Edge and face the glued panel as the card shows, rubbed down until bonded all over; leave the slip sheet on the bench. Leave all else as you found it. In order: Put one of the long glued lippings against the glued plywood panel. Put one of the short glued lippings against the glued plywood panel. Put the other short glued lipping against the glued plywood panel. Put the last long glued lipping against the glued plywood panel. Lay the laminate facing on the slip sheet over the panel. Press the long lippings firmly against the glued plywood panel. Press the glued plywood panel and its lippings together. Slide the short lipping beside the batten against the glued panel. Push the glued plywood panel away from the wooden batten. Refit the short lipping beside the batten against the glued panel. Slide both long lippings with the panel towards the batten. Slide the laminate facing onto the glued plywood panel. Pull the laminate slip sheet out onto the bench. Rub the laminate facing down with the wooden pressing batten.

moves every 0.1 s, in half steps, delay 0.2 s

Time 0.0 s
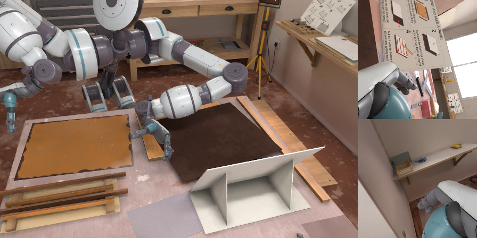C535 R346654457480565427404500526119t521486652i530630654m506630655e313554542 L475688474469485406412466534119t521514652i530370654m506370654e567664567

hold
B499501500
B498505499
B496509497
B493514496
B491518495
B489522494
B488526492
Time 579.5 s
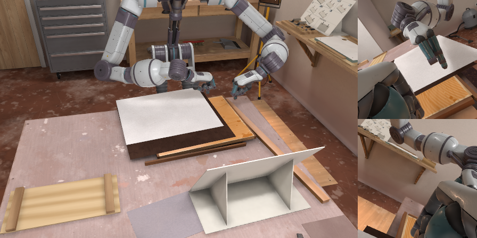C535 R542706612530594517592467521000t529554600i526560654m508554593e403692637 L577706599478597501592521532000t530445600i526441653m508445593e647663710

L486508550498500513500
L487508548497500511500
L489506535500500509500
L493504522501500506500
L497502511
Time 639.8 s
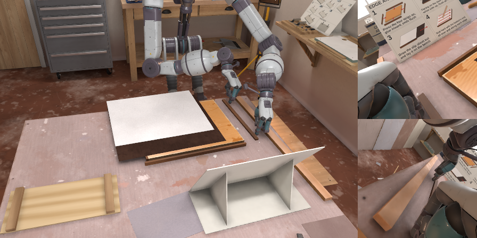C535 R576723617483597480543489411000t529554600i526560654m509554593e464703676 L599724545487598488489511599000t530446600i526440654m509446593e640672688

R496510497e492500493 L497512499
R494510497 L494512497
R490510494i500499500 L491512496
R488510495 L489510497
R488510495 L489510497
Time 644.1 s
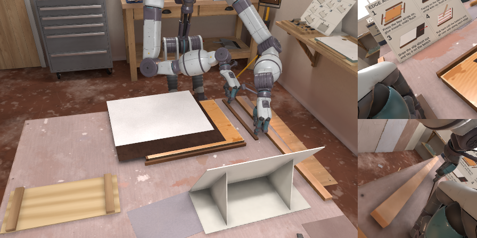C535 R575723617486597480545489412000t529554600i526558653m509554593e460703675 L598724545489599488487511599000t530445600i526440654m509446593e637673686

R458514477 L446514492i500499500
L445514491i500501500
R458514477i497506502 L443514492i500500501
L442514493i500501500
R456516478i496507502 Li500499500
L441512491
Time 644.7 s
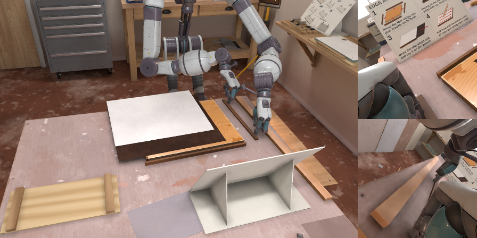C535 R575723617486597480545489412000t529553600i526558653m509554593e459703675 L598724545489599488487511599000t530445600i526441654m509446593e637673686

hold
Ri496507502 L441512491i500498501
hold
Ri496508502
hold
R457516475
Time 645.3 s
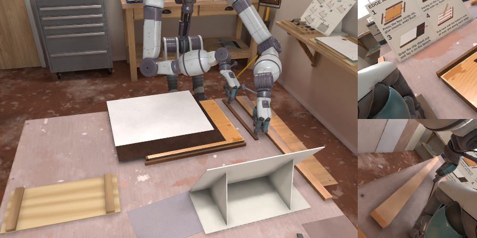C535 R575723617486597480545489412000t529554600i526559653m509554593e459703675 L598724545489599488487511599000t530446600i526440654m509446593e637673686

hold
R456516476i496508502 L441512491
L438512490
R453516475 Li500499500
R452516474 L438512490
Ri496509502
R450516474 L436512491
Li500498501
R449516473 L434510490
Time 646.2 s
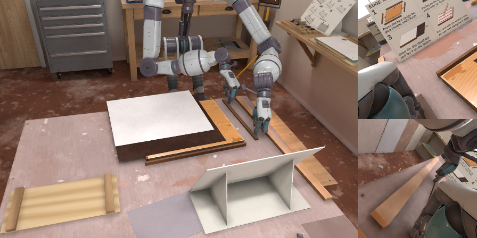C535 R574723617486597481546489412000t529554600i526559653m509554593e459703675 L598724545489599488486510599000t530446600i526440654m509446593e637674686

hold
L435512489
Li500499500
Ri496510502
hold
Ri495510502
Ri495511503
R452514474 L439510492i500498501
R457514475 L443510492i500497501
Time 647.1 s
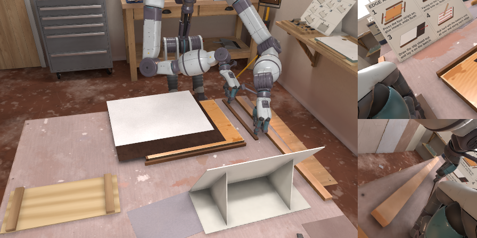C535 R574723617486597481546489412000t529554600i526559653m509554593e459703675 L598724545489599488486510599000t530446600i526441654m509446593e636674686

R463514477 L452508494
R467512481 L459508495i500499500
R473510483 L467506493
R479508486e500496491 L472506494e501496497
R483506489 L478504496i500498500
R488504490 L483502498
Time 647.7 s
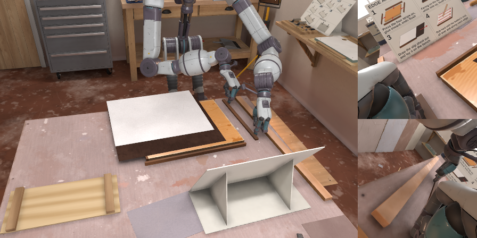C535 R575723617485597481545489411000t529554600i526560654m509554593e460703675 L598724545488599488488510599000t530446600i526441654m509446593e638673686

R494502492 L490502498i500497501
R497502495 L495500498
R500500496 L497500499
R501500497i496507501 L500500500i500498500
hold
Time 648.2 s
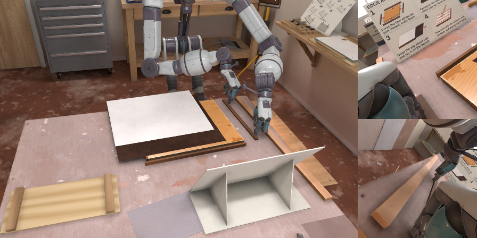C535 R575723617483597481544490411000t529554600i525563655m509554593e463703675 L598724545488599489489510599000t530446600i526440654m509446593e639672687

hold
Ri497502500 Li500497500
Ri497501500
Ri500498499
Ri501496499 Li499496501
R501502502 L501504502
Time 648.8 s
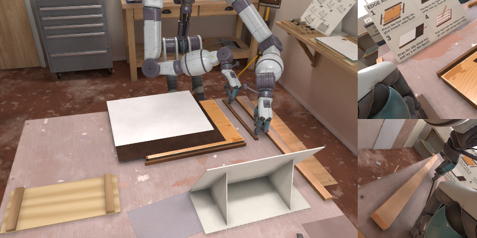C535 R575722617483596480543489411000t529554600i525563655m509554593e464703675 L599724545487599488489510599000t530446600i526440654m509446593e640672687

L503504501
R501502502
Li500499500
Li499500500
Li499500500
R500498500 L500500500i500501500
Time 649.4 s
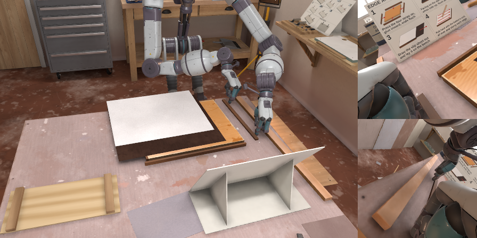C535 R575723617483597480543489411000t529554600i526560654m509554593e464703675 L599724545487599488489510599000t530446600i526440654m509446593e640672687

R501494502 L501496502
R503486501 L501488502
R504478500 L503480501
R502472499500498500500 L503476501
R496470497500496500500 L505474502
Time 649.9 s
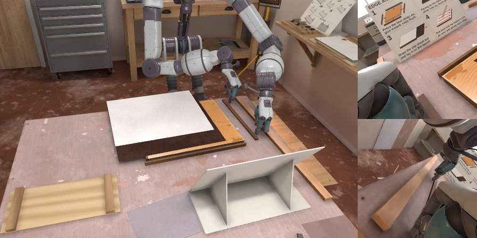C535 R576720617483597480543489411000t529554600i526560654m509554593e465703675 L599722545487599488489510599000t530445600i526440654m509446593e641671687

R481472490503486496500 L513470507
R462472480504474495500e428486466 L529468516
R438474469507460492500e387472454 L545468526
R422476460508450489500e355458448 L556472533
R415478455510446488500e340440447 L554476533
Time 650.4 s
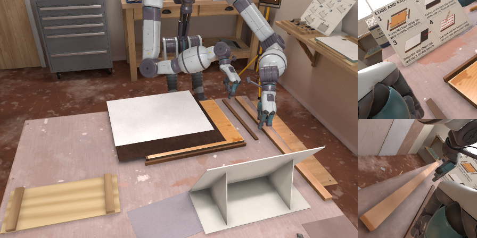C535 R569712613490597480560490420000t529554600i526560654m509554593e452700668 L606713549487599488489510599000t530445600i526440654m509446593e647668691

R416478454510444488500e343422443 L540484524
R426478455511442487500 L524488512
R439486458512442489500
R456490460512442493500
R472494465514442497500
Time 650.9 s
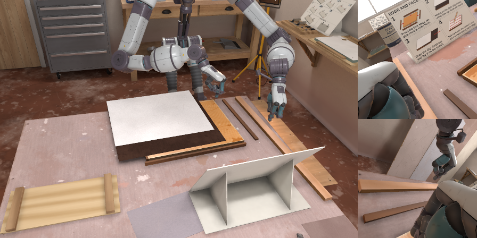C535 R551707604506599485589488456000t529554600i526560654m509554593e414679652 L615709554487598488489510599000t530445600i526440654m509446593e653664697

R480498467512444498500
R483498468512444498500
R484500470513442500500
R486498469513442500500
R488500470513442500500
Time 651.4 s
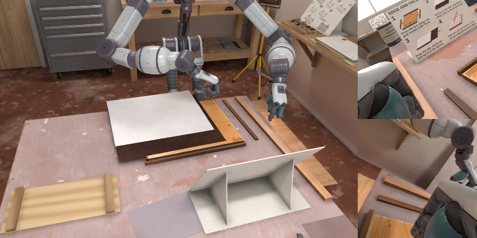C535 R544706596511599498599489506000t529554600i526560654m509554593e410663636 L615710554487599488489510599000t530445600i526440654m509446593e653664697

R488500470512444501500
R490500476509454500500
R494498485507468501500
R496500493504482503500
R498500496501492502500
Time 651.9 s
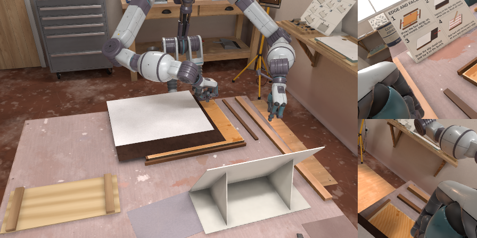C535 R541706589509599512584486552000t529554600i526560654m509554593e422659625 L615710554487599489489510599000t530445600i526440654m509446593e653664697

R499502498501498502500
R500500500
hold
hold
hold
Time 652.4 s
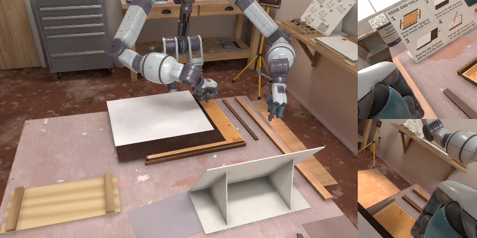C535 R541706588508599513582486555000t529554600i526560654m509554593e424659624 L615709554487599488489510599000t530445600i526440654m509446593e653664697

hold
R499500498
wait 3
Re496490493
Re489470483
Re484454474
Re483448473 L499498498
R500500500e486450474
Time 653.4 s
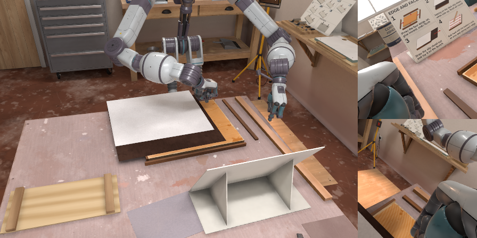C535 R540706588507599513582486555000t529554600i526560654m509554593e422653621 L615709554487599488489510599000t530445600i526440654m509446593e653664697

Re489450474
Re491450475
Re494450476
Re495450478
Re498454479
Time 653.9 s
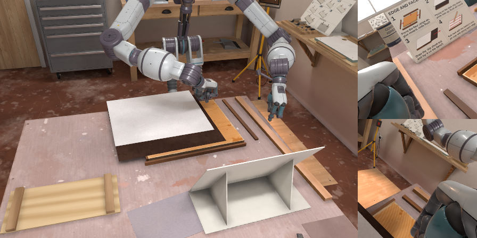C535 R540706588507599513582487555000t529554600i526560654m509554593e419639614 L615709554487599488489510599000t530445600i526440654m509446593e653664697

R502500499
hold
hold
hold
hold
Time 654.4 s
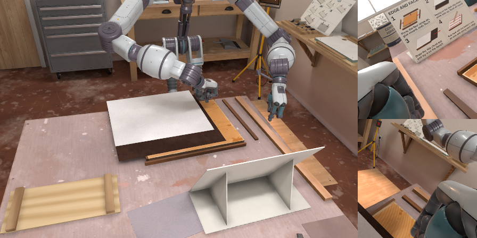C535 R541706588507599514583486555000t529554600i526560654m509554593e419633611 L615709554487599488489510599000t530445600i526440654m509446593e653664697

R507500501500494500500 L494502514
R517500502500484500500 L486502533497498499500
R531502504501472502500e560500477 L477504560495496498500e513510554
R543504504502462504500e587498467 L468506580493496499500e516512573
R552504504503454505500e606500466 L463506592493494499500e513516584
R554506508503452505500e617502469 L460510599493494499500e508518587
